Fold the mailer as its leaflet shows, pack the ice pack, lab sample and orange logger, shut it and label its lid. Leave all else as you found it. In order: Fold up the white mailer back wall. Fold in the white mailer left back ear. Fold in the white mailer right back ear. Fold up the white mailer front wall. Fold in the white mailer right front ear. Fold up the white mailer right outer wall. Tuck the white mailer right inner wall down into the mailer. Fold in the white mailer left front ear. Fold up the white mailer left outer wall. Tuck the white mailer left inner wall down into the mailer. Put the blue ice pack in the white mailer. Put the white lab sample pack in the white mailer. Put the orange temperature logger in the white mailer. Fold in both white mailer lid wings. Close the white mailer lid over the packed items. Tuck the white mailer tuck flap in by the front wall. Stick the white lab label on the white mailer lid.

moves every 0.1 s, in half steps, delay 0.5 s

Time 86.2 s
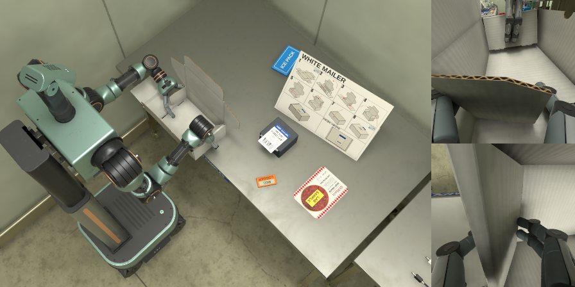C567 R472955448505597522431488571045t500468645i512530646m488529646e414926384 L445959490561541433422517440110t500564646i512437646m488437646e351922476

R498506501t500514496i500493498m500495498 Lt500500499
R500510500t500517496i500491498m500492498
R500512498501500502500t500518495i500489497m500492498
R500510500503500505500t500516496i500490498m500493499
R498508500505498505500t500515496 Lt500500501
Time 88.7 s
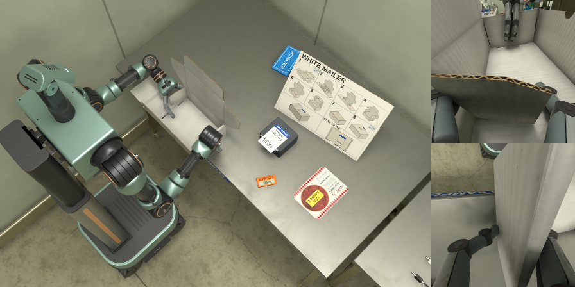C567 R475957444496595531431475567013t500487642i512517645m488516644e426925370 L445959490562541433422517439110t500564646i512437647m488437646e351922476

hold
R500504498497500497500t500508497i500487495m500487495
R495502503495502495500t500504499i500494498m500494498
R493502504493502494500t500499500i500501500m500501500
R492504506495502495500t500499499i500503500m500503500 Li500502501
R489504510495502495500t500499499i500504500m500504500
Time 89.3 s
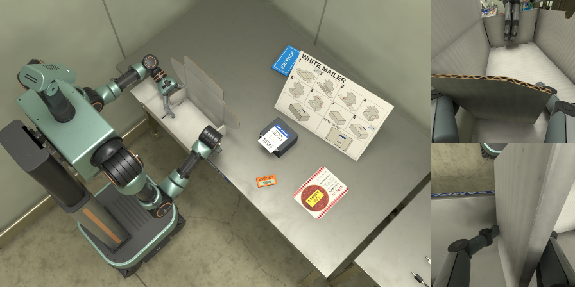C567 R475957444496595531431475567011t500487642i512516645m488515644e426925370 L445959490562541433422517439110t500564646i512437647m488437646e351922476

R487502511495502495500t500498500i500505501m500505501
R487500511495502497500t500493501i500508501m500508501
R487500511495500497500t500492502i500508501m500508502
R492500508497500497500t500493502i500507501m500507502 Li500503501
Rt500495502
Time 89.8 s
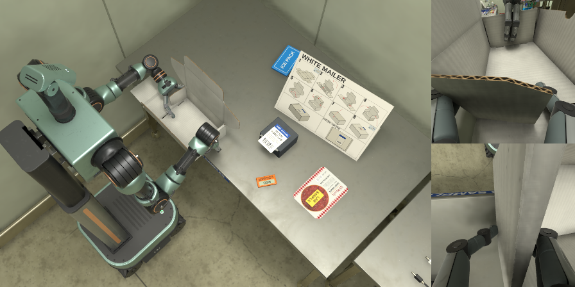C567 R475958445501596527431481569015t500484643i512516645m488515644e422926375 L445959490562541433422517439110t500564645i512437647m488437646e351922476

Rt500497501m500503501
hold
Rt500501499
Rt500503499
hold
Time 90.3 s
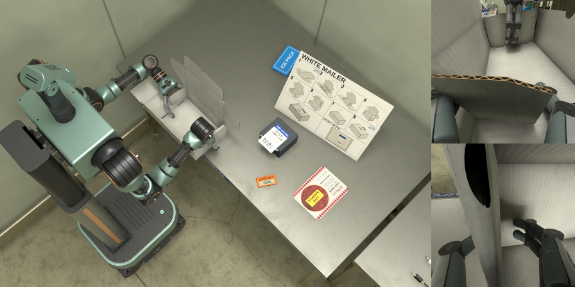C567 R473958447505597522431488571038t500470645i512525646m488525646e415926383 L445959490562541433422517439110t500564645i512437647m488437646e351922476

R500500498
Rt500502500
Rt500502500 Lt500499500
Rt500502500 Li500503500
hold
R500498498t500501500i500496500m500495500 Lt500498501
R503498495503500503500t500499500
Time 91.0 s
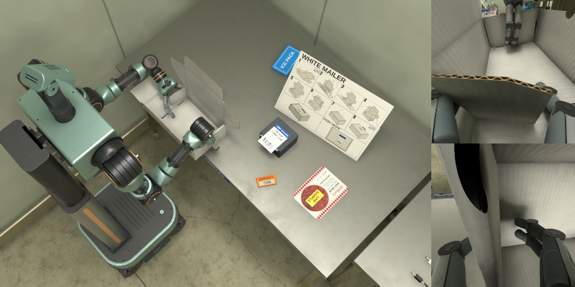C567 R473958447505597522431487571041t500470645i512527646m488528647e415926382 L445959490562541433422517439110t500564645i512437647m488437646e351922476

R506498493t500499500i500496500m500495500
R506498491503498503500i500496500m500495500 Li500501501
R506496491505498505500i500496500m500495500
R508498492505500505500i500496500m500495500 Li500501501
R508498492505500503500i500496500m500495500
R506498493505498503500i500496500m500495500
R506498493503498505500i500496500m500495500 Lt500499500
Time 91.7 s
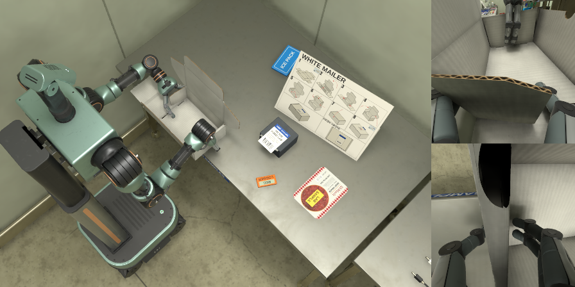C567 R473958446504597524431485571036t500470646i512523646m488523647e417926380 L445959490562541433422517439109t500564646i512438646m488437646e351922476

R506500491503500505500t500501500i500496500m500495500
R506500491503500503500t500503500i500499500m500497499
R509500490503498503500t500510497i500493497m500491496
R508500492503498503500t500518494i500485494m500484493
Rt500522491i500479491m500478490
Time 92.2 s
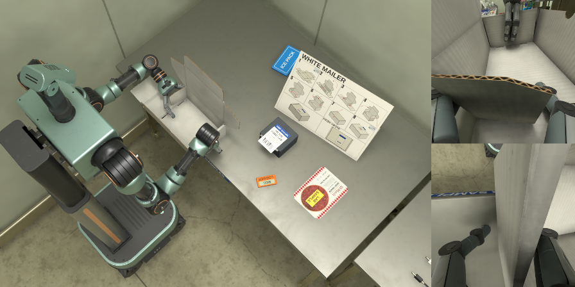C567 R475957444499596528430479569030t500470646i512518646m488516647e423926373 L445959490562541433422517439110t500564646i512437647m488437646e351922476

Rt500515494i500481492
Rt500511496i500482493m500480492
Ri500486495m500484494 Lt500501500
R505498495500500500500t500505499i500490497m500488496
R508502492501500504500t500501501i500493498m500491497 Lt500502500
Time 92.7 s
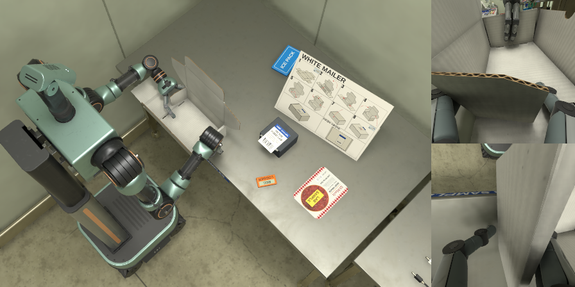C567 R476957443495595532430474567015t500483642i512516646m488515646e428925369 L445959489562541433423517439108t500563646i512437647m488437646e351922475

R508506492502500507500t500499501i500494498m500492497
R508510492506500508500t500497501i500495498m500493497
R508514492507498506500t500496502i500496499m500494498 Lt500503500
R508520492503498505500t500496502 Li500501500
R509524490t500497501i500497499m500495498 Lt500504499
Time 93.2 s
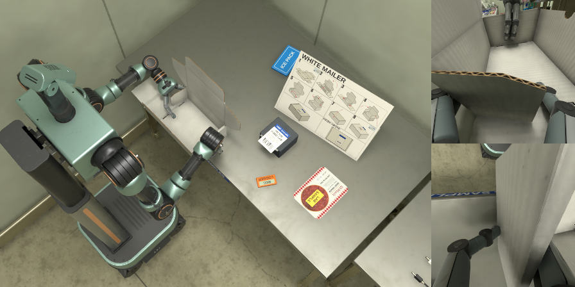C567 R476957443495595532431473567004t500489641i512510645m488510646e428925368 L445959489562541433423518439108t500562646i512437647m488437646e351922475

R509528490t500497501m500496499
R506528491m500497499
Ri500498500 Lt500504499
Li500499500
Rm500499500 Lt500504499
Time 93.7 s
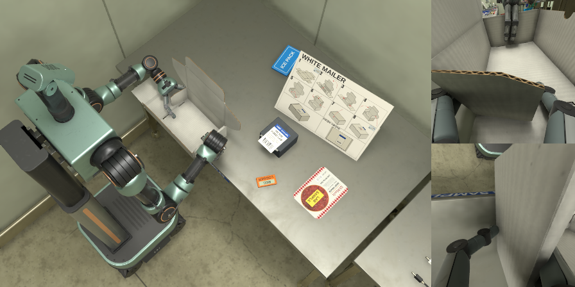C567 R476958443490593536431468565009t500484643i512511646m488509646e431924365 L445959489562541433423518439108t500562646i512437647m488437646e351922475

hold
R503516495499500498500i500499500 Lt500493500i500509500m500509500
R500514498492502490500i500500499m500500499 Lt500488500i500512500m500512500
R500512502489502487500t500498500i500502500m500501500 L496506509i500499500m500512500
R499502504489502487500t500496500i500504500m500503500 L496486524t500488500m500501500
R497496503492502490500t500493501i500505501m500504500 L479474542507492496500t500492500
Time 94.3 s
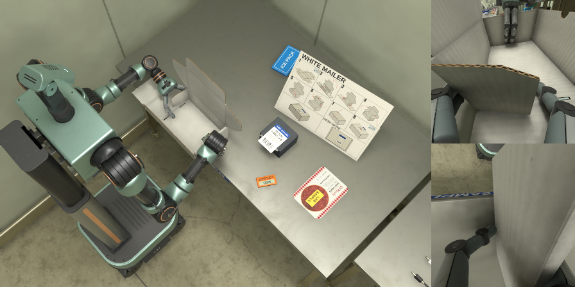C567 R477960443490593535432468566011t500481644i512510645m488507645e431924365 L445959489562541433423518439109t500564646i512437647m488437646e351922475

R496492501496502493500t500488502i500512501m500513501 L450476562507478496500t500495500m500497500
R494486499497502495500t500478502i500520501m500522501 L424486564500466498500t500495500
R494482499t500474501i500525501m500528501 L413488559489458501500t500494500
R498470500504498501500t500483500i500521500m500523500 L418486539476456504500t500495500
R500448500509498504500t500494500 L424484516466454506500t500496500
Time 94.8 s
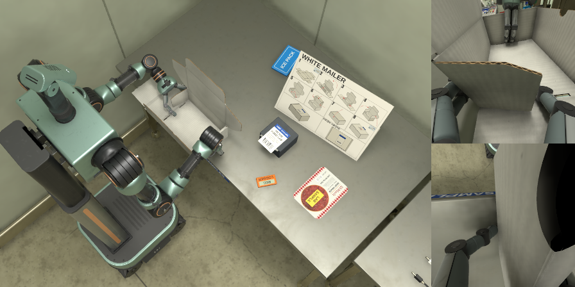C567 R477961443499596527431480569012t500482643i512512645m488509646e425926372 L444958491562542434423518439093t500553645i512439647m488448646e351922476

R504430499514496512500t500501500 L444488501468464504500
R503422497521494524500i500503500m500503500 L472494495484482500500t500498500
R505426495524492535500 L495498497496496499500t500498500
R505432495525492541500 L502500499
R505432495528492546500 Lt500505501i500504501m500505501
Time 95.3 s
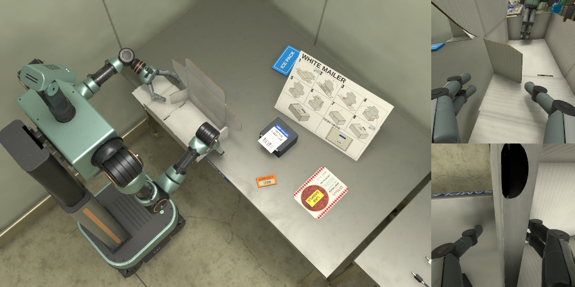C567 R477957443503597525431484570066t500454645i512537647m488537647e423926374 L427954508579541454445514418087t500545645i512438647m488445646e325925478

R501432496531494549500 Lt500495500i500513502m500513501
R499436498535496550500 Lt500501500i500508500m500508500
R493460504537498548500 Lt500497500i500509499m500511500
R485482517540502547500 Lt500499500i500508499m500511500
R473496534540508545500 Lt500497500i500510500m500512500
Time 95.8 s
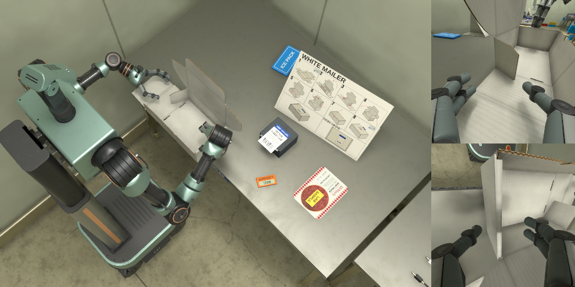C567 R477937443479589542434456561072t500455645i512544647m488544647e446918361 L420952508585536462459500409084t500542645i512438647m488445646e312924475

R465500543535510540500 Lt500496500i500511500m500505500
R475500527521506522500 Lt500496500i500511500m500505500
R489498510 Lt500495500i500511500
Lt500495500i500505500
Lt500498499m500503499
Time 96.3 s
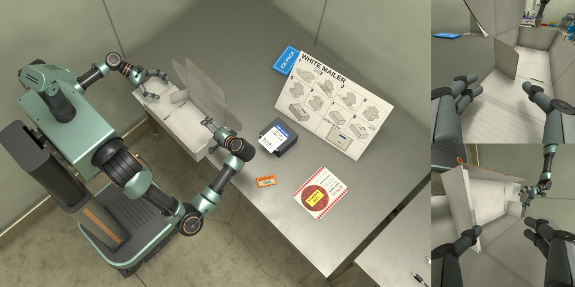C567 R476924445445554564462416538072t500455645i512544647m488544647e456908349 L420952508585536462459500409069t500541646i512451647m488459647e312924475

Lt500489498i500508498m500509498
Lt500499500i500502500m500500499
R496498499 Li500501500m500497500
L498500501
hold
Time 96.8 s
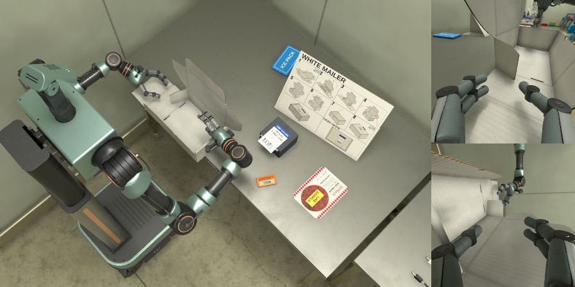C567 R471924451441531574480405524072t500455645i512544647m488544647e450913351 L420952508585536462459500409052t500535646i512465647m488467647e312924475

hold
hold
R496498499
R496498501 L498498501 B500499500
R493498504 L495498505 B500497500
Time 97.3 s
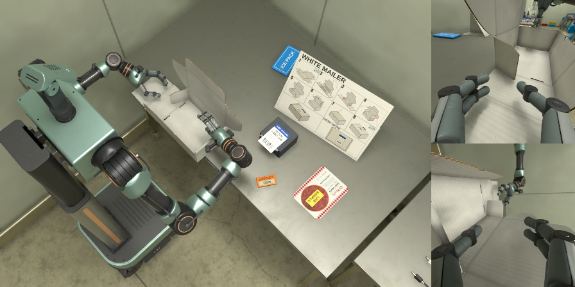C567 R471924451441531574480405524072t500455645i512544647m488544647e450913351 L420952508585536462459500409047t500532645i512468647m488469646e313924476

R492498506 L492498506 B500495500
R492500506 L490498506 B500494499
R490500508 L488498507 B500493499
R485498511 L485498511 B500492499
R484498515 L484500513 B500491500
R484498515 L484500515 B500490499
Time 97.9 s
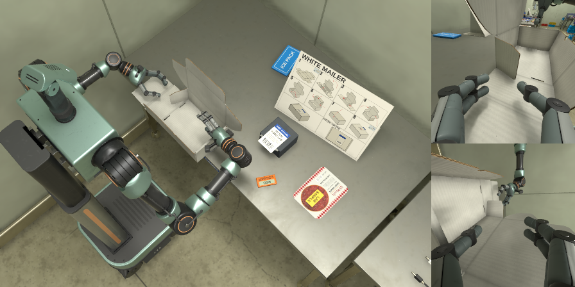C567 R471923452441531574480405524072t500455645i512544647m488544647e450913351 L419952509585536462459500409048t500533645i512468647m488468646e313923476

R482498516 L482498516 B500489499
R482498516500498500500 L480498516 B500488499
R481498520 L479498517500498500500 B500487499
R478498521 L479498519 B500485499
R476498521 L476498521 B500485499
